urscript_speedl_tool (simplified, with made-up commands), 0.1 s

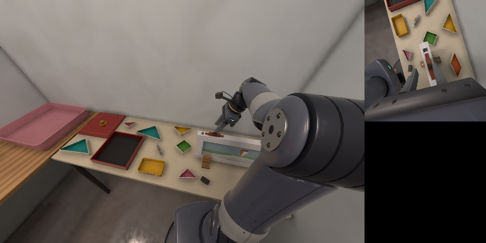R 173 425 418, -36 93 8, 22 0 98, 39. Head -3 43. Camera 742, 0 68 73, 100 0 0

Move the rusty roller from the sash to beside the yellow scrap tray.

speedl(in_tool([-0.015, 0.024, 0.027, 0.02, 0.00, -0.03]), a=5)
rq_move(165)
set_head([0.00, 0.00])
